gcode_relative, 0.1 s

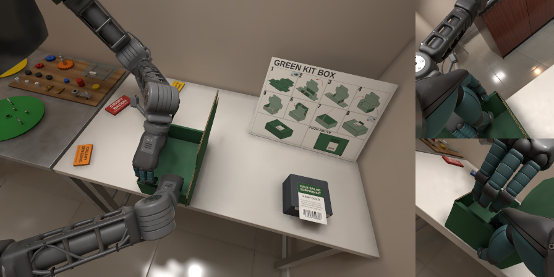R 479 -94 827, -2 7 -100, -11 99 7, 22, tips 15 33 123, 21 71 126, 4 70 125, -13 68 121. L 416 -65 908, 1 4 -100, 7 100 4, 24, tips 15 -28 124, 21 -66 125, 4 -67 125, -12 -67 122. Base. Camera 617 -319 1455, -10 60 -79, 97 24 7

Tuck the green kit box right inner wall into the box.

T1 G91 G1 X0.0 Y-0.7 Z-0.2 A-0.4 B-0.3 C0.0 S21.9
T2 G91 G1 X0.0 Y0.0 Z0.0 A0.0 B0.0 C0.0 S23.8
